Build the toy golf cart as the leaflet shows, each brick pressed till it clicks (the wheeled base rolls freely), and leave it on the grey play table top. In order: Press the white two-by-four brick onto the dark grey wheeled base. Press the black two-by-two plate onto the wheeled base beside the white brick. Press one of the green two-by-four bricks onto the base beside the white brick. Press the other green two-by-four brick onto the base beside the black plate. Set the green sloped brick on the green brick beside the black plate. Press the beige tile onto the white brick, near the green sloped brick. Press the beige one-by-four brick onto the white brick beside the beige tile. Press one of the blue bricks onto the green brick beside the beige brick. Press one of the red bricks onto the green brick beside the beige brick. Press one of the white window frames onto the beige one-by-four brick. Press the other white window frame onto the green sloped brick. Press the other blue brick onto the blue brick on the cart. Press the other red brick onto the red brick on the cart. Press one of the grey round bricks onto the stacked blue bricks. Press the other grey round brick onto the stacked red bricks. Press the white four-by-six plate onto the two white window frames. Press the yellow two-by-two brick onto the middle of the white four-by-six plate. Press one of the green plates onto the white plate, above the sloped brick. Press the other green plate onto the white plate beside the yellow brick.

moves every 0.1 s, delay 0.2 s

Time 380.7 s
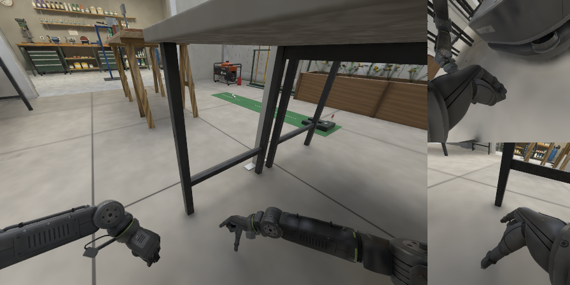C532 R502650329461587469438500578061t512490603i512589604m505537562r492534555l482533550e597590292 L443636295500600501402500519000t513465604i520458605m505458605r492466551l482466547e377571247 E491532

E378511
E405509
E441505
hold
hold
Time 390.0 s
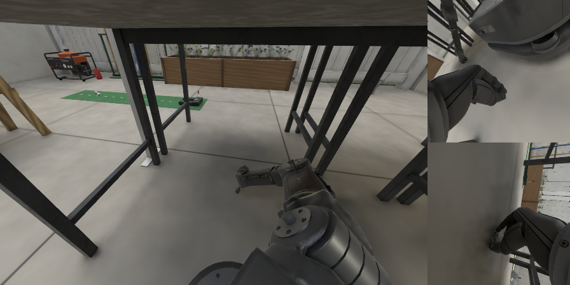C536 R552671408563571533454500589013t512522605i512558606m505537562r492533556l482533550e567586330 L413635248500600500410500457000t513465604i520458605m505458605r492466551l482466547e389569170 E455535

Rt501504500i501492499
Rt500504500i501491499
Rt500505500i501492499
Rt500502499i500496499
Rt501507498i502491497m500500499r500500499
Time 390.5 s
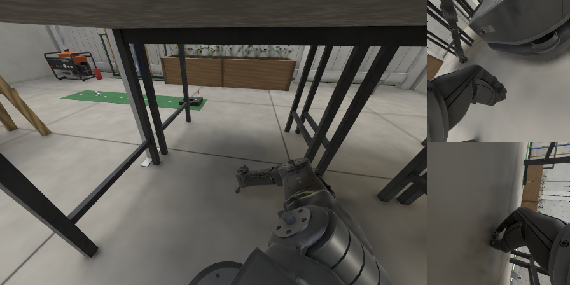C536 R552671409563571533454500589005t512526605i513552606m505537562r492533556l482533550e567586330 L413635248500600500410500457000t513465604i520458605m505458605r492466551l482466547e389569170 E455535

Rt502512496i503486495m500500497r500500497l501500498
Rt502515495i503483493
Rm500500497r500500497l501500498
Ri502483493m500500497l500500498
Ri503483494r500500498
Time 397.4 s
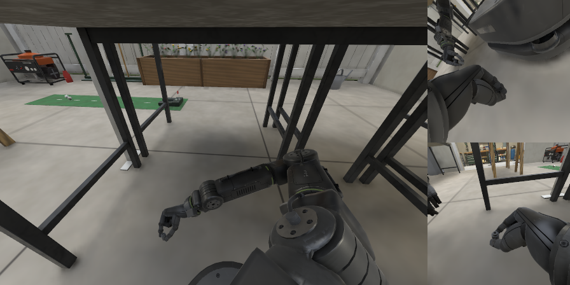C536 R461628306465571438413500549005t513527605i513550606m506537554r491536548l482535544e572579330 L413634248500600500410500457000t513465604i520458605m505458605r492466551l482466546e389569171 E455535

B467509433
B465510429
B463510425
B461511421
B460512418
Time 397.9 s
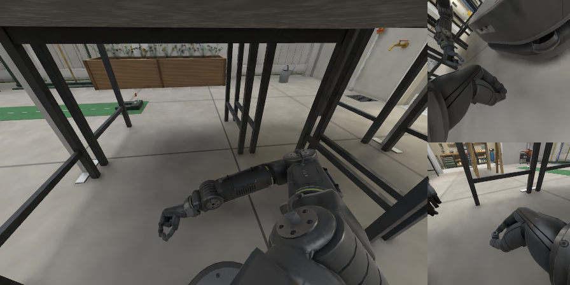C536 R461628306465571438413500550005t513527605i513550606m506537554r491536548l482535544e569579333 L413634248500600500410500457000t513465604i520458605m505458605r492466551l482466546e389569170 E455535

B459512416
B458512414
B457512413
B457512413
B457512413
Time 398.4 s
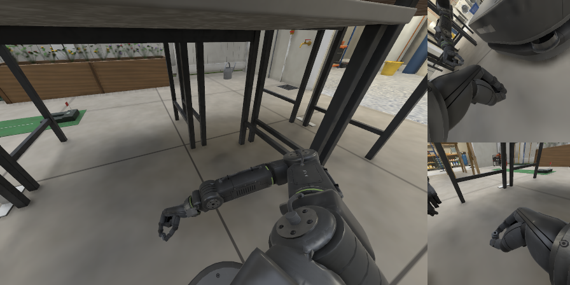C536 R461628306465570438413500550005t513527605i513550606m506537554r491536548l482535544e573579329 L413634248500600500410500457000t513465604i520458605m505458605r492466551l482466547e389569172 E455535

B458513413
B458513414
B459512416
B460511419
B462511422
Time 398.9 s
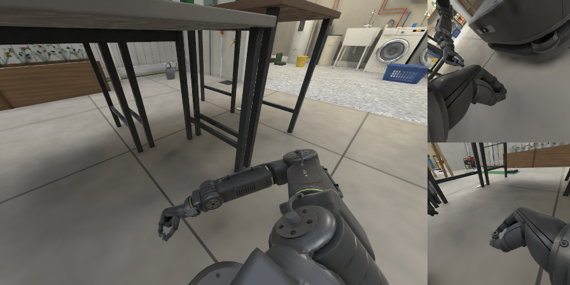C536 R461628306465571438413500550005t513527605i513550606m506537554r491536548l482535544e568579333 L413634248500600500410500457000t513465604i520458605m505458605r492466551l482466547e389569170 E455535

B464510425
B466509429
B468509434
B470508440
B472507445
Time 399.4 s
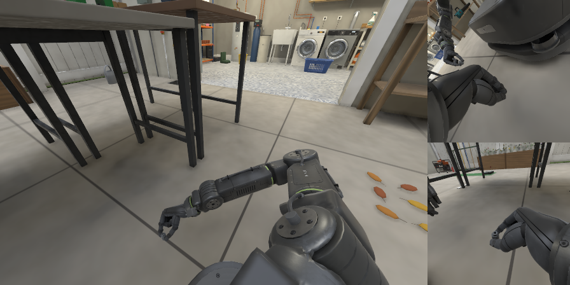C536 R461628306465571438413500550005t513527605i513550606m506537554r491536548l482535544e572579330 L413634248500600500410500457000t513465604i520458605m505458605r492466551l482466547e389569171 E455535

B475506451
B479505457
B482504463
B485504470
B488503477
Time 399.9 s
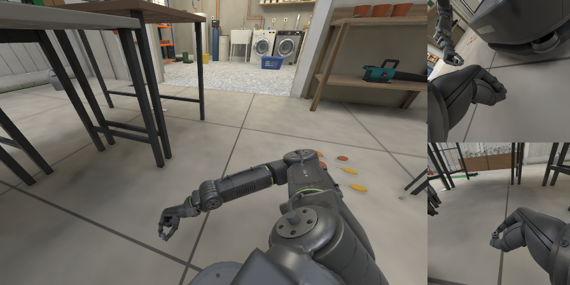C536 R461628306465571439413500550005t513527605i513550606m506537554r491536548l482535544e570579331 L413634248500600500410500457000t513465604i520458605m505458605r492466551l482466547e389569171 E455535

B492502484
B496501491
hold
hold
hold
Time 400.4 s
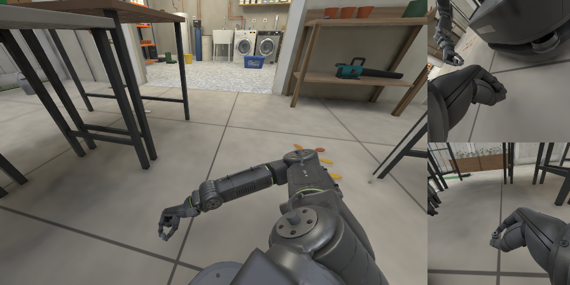C536 R461628306465571438413500550005t513527605i513550606m506537554r491536548l482535544e569579333 L413634248500600500410500457000t513465604i520458605m505458605r492466551l482466547e389569170 E455535

hold
E508500
E530500
E562500
E597500
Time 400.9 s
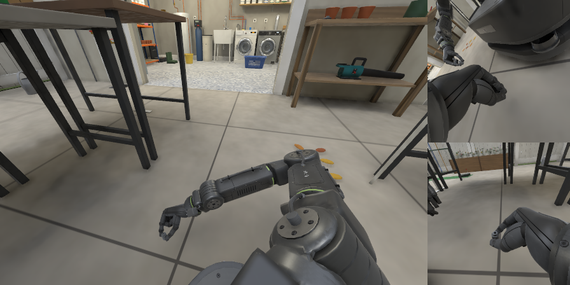C536 R464628307463571440415500552005t513527605i513550606m506537554r491536548l482535544e572579331 L414634251500600500408500460000t513465604i520458605m505458605r492466551l482466547e387569174 E457535

E623500
E638500
E637500
E621500
E592500
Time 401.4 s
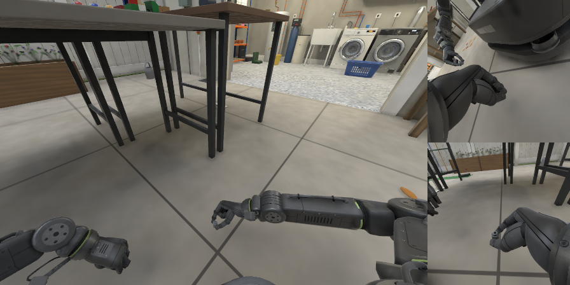C536 R516628314435571471460500591005t513527605i513550606m506537554r491536548l482535544e618579272 L443634296500600501402500519000t513465604i520458605m505458605r492466551l482466547e377569248 E491535

E555500
hold
hold
hold
hold
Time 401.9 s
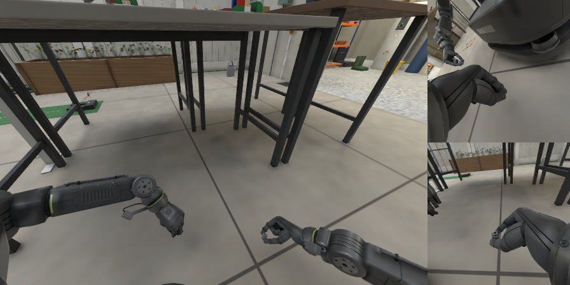C536 R543628305429571493490500600005t513527605i513550606m506537554r491536548l482535544e626579233 L468634311500600501413500549000t513465604i520458605m505458605r492466551l482466547e390569286 E510535

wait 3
R500497500 L500498500
R500494500e500495500 L500494500e500495500
R500490500e500490500 L500490500e500490500
R500486500e500485500 L500485500e500485500
R500482500e500482500 L500482500e500482500
R500478500e500478500 L500478500e500478500
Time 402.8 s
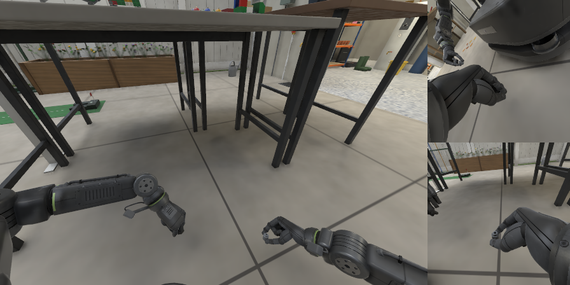C536 R543628305429571494491500600005t513527605i513550606m506537554r491536548l482535544e626578233 L468634311500600501413500550000t513465604i520458605m505458605r492466551l482466547e390569286 E510535

R500474499e500475500 L500474499e500474500
R500470499e500472500 L500470499e500473500
R500467499e501471500 L500467500e499471500
R500470500e500473500 L500470500e500474500
R500471500t500507498i501491497m500500501e500473500 L500471500e500473500
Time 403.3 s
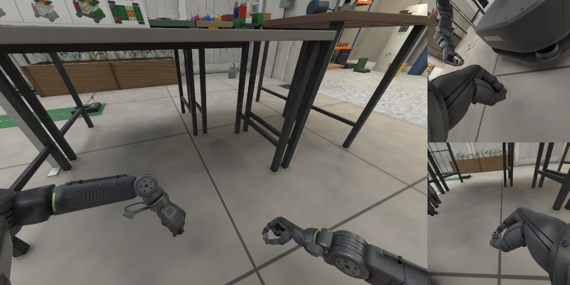C536 R543627305429571493491500600005t513527605i513550606m506537554r491536548l482535544e627577233 L468634311500600501413500550000t513465604i520458605m505458605r492466551l482466546e390568286 E510535

R500473500e500474500 L500473500e500474500
R500472500e500474500 L500473500e500474500
R499473500e500474500 L500474500e500474500
R499472500e500473500 L500473500e500473500
R500472500e500472501 L500472500e500472500
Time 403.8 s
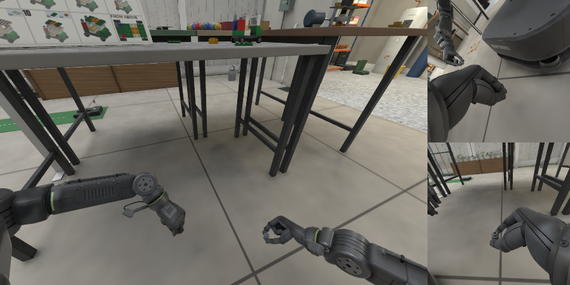C536 R543626305429571493491500600005t512526605i513550606m506537555r491536548l482535544e627578232 L468633311500600501413500550000t513465604i520458605m505458605r492466551l482466547e390569286 E510535

R500474499e500473500 L500473500e500473501
R500473499e500474500 L500473499e500474500
R500474499e500475500 L500474499e500475500
R500474500e500475500 L500474499e500475500
R500475500e500475501 L500475500e501475501
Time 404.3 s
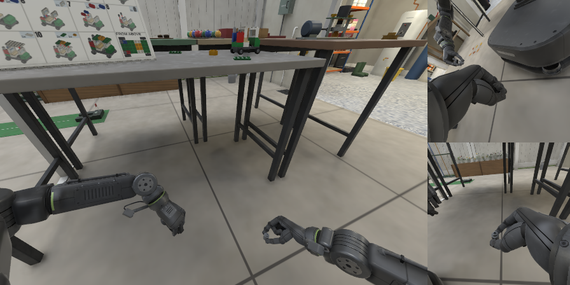C536 R543626305429571493491500600005t512526605i513550606m506537555r491536548l482535544e627577232 L468633311500600501413500550000t513465604i520458605m505458605r492466551l482466547e390568286 E510535

R500475500e500476501 L500475500e501475501
R500477500e500477500 L500477500e501477501
R500475499e500476500 L500475500e500476500
R500475499e500476500 L500474500e500476500
R500476499e500476500 L500476500e500477500
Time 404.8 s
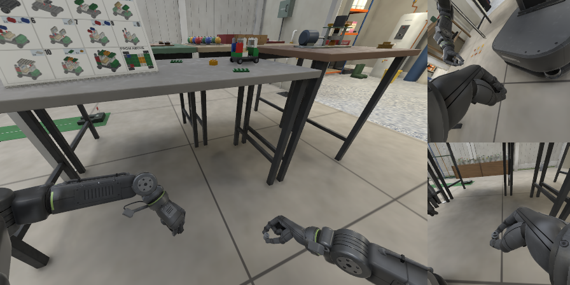C536 R543626305429571493491500600005t512526605i513550606m506537555r491536548l482535544e627577232 L468633311500600501413500550000t513465604i520458605m505458605r492466551l482466547e390568286 E510535

R500477500e499477501 L500477499e500477500
R500475500e500476501 L500475499e500476500
R499475500e500477500 L500476499e500476500
R499474499e500476500 L500475500e500476500
R500476499e500476500 L500476500e501476500
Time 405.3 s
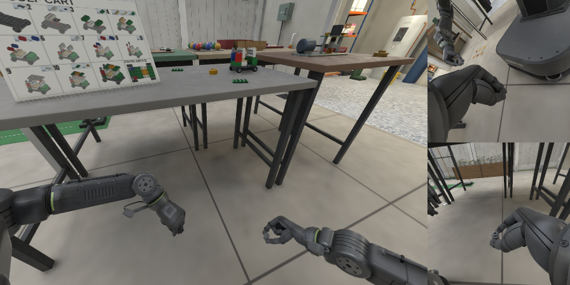C536 R543626305429571493491500600005t512526605i513549606m506537555r491536548l482535544e627577232 L468632311500600501413500550000t513465604i520458605m505458605r492466551l482466547e390567286 E510535

R500474500e500475500 L500474500e500475500
R500474500e500475500 L500474499e500474500
R500474500e500474501 L500474499e500474500
R500474499e500474501 L500474500e500474500
R500475499e500475500 L500475500e500475500
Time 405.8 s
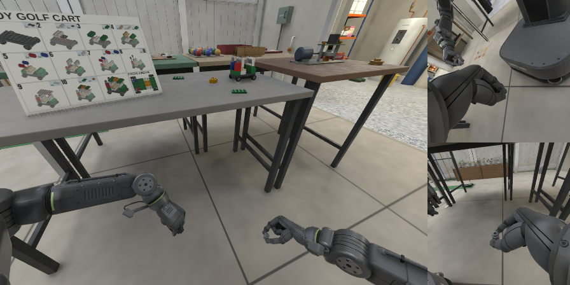C536 R543626305429571493491500600005t512526605i513549606m506537555r491536548l482535544e627577232 L468633311500600501413500550000t513465604i520458605m505458605r492466551l482466547e390568286 E510535

R500474499t501508498i501493498e500475500 L500473500e500475500
R500475499e500476500 L500475499e500475500
R500476500e500476501 L500476499e500476500
R499475500e500476501 L500476499e500476500
R499475500e500476501 L500475500e500476500
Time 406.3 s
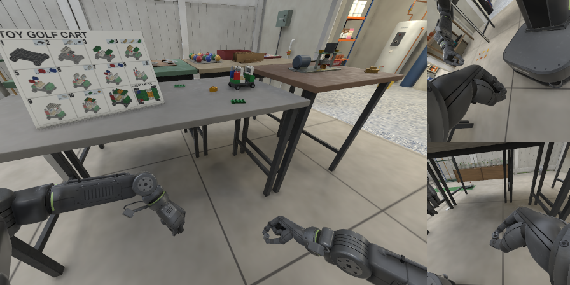C536 R543626305429571493491500600005t512526605i513550606m506537555r491536548l482535544e627578232 L468633311500600501413500550000t513465604i520458605m505458605r492466551l482466547e390569286 E510535

R500475499e500476500 L500475500e500476500
R500478499e499477500 L500478500e501477501
R500481499e499478500 L500481499e501477501
R500485500e499483501 L500485499e501482501
R500490499e499489501 L499490499e501488501
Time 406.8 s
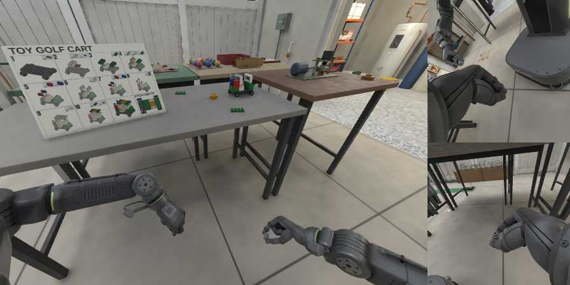C536 R543627305429571493491500600005t512526605i513550606m506537555r491536548l482535544e627577232 L468633311500600501413500550000t513465604i520458605m505458605r492466551l482466547e390568286 E510535

L500494500
R500497499
L500498499
hold
hold
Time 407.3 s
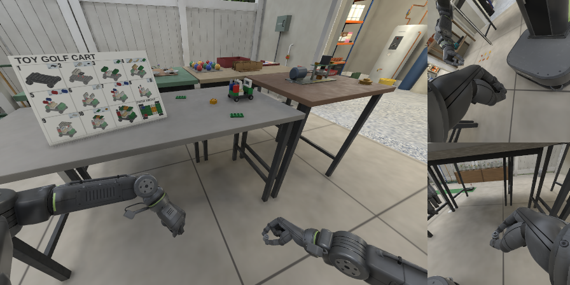C536 R543628305429571493491500600005t512526605i513550606m506537555r491536548l482535544e626579232 L468634311500600501413500550000t513465604i520458605m505458605r492466551l482466547e390569286 E510535

hold
L500499500
R499498500t502508498 L500498500
R499495500e500496501 L500495500e501496500
R500491500e500491501 L500491499e500492500
R500486499e500486500 L500486499e500487500
R500483499e500483500 L500483499e500483500
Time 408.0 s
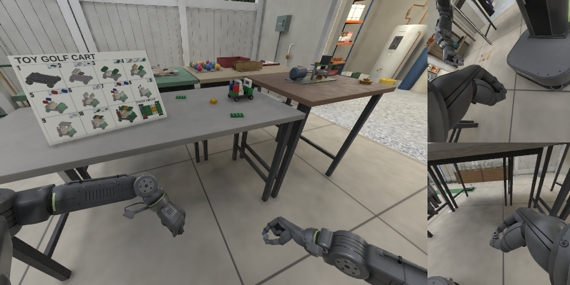C536 R543628305429571493491500600005t513526605i513550606m506537555r491536548l482535544e626578232 L468634311500600501413500550000t513465604i520458605m505458605r492466551l482466547e390569286 E510535

R500478499e500479500 L500479500e501479501
R500475499e500476500 L500475500e500476500
R500471499e500474500 L500471499e500474500
R500468499e501472500 L500467499e499472500
R499471499e500474501 L500471499e500474500
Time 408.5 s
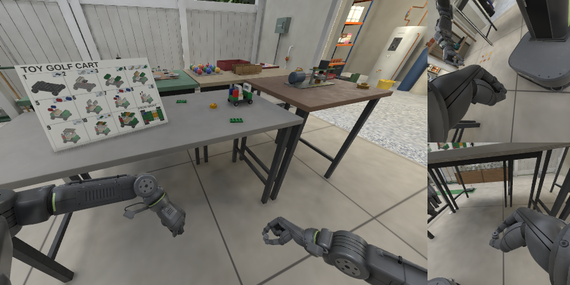C536 R543628305429571493491500600005t513526605i513550606m506537555r491536548l482535544e627577232 L468634311500600501413500550000t513465604i520458605m505458605r492466551l482466547e390568286 E510535

R499472500e500474501 L500473500e500474500
R500473500e500474501 L500474500e500474500
R500473500e500474500 L500473500e500474500
R500473499e500474500 L500473499e500474500
R500473499e500474500 L500472499e500474500
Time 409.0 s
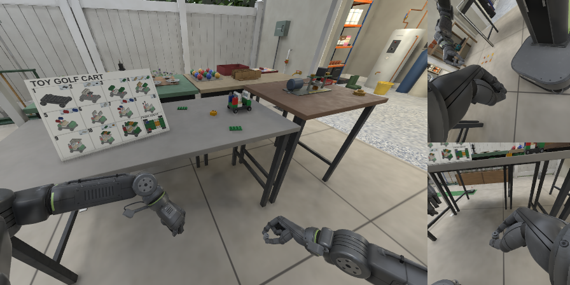C536 R543626305429571493491500600005t513526605i513550606m506537555r491536548l482535544e627577232 L468633311500600501413500550000t513465604i520458605m505458605r492466551l482466547e390568286 E510535

R500474499e500474500 L500474499e500474500
R500473499e500474501 L500473499e500474500
R500474499e500475501 L500474499e500475501
R499476499e500477501 L500476500e500477501
R500477499e500478500 L500477500e501478500
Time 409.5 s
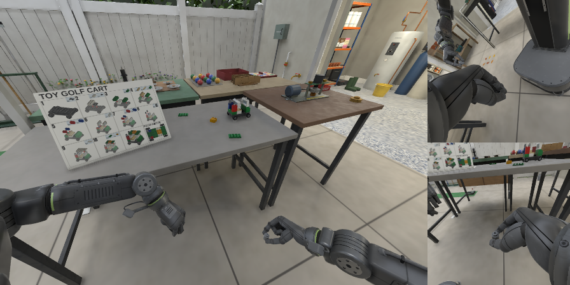C536 R543626305429571493491500600005t513526605i513550606m506537555r491536548l482535544e627578232 L468632311500600501413500550000t513465604i520458605m505458605r492466551l482466547e390569286 E510535

R500476499e499477500 L500477500e501477500
R500474500e499475500 L499474499e500474500
R499472500e500473501 L499472499e500472500
R499472499e500473501 L500472499e500472500
R500471499e500473501 L500472499e500473501
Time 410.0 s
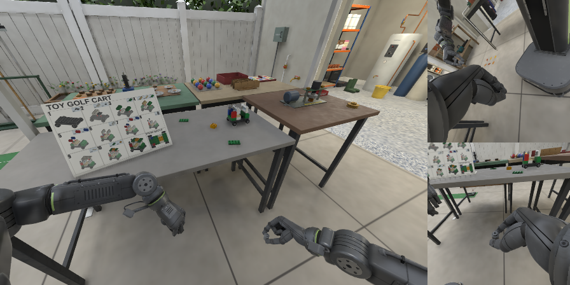C536 R543626305429571493491500600005t513526605i513550606m506537555r491536548l482535544e627577232 L468633311500600501413500550000t513465604i520458605m505458605r492466551l482466547e390568286 E510535

R500474499e500475500 L500475499e501475501
R500474499e500475501 L500474499e500475500
R500475499e500475501 L500474499e501476500
R500475499e500475501 L500474499e501475501
R500476499e500476501 L500475499e501476501
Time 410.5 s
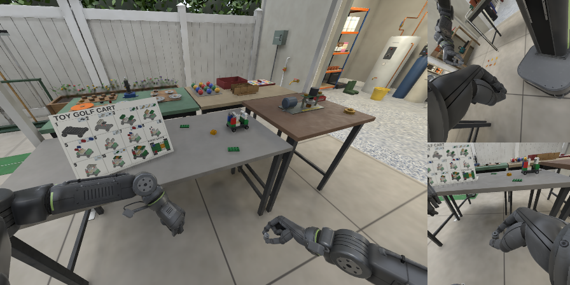C536 R543626305429571493491500600005t513526605i513550606m506537555r491536548l482535544e627577232 L468633311500600501413500550000t513465604i520458605m505458605r492466551l482466547e390568286 E510535

R500476499t500508498e500477501 L500476500e501477501
R500478499e499479501 L500478500e501478501
R500477499e499478500 L500477499e501478500
R499476499e499476501 L500476499e501476500
R499473499e500474501 L500473499e500473500
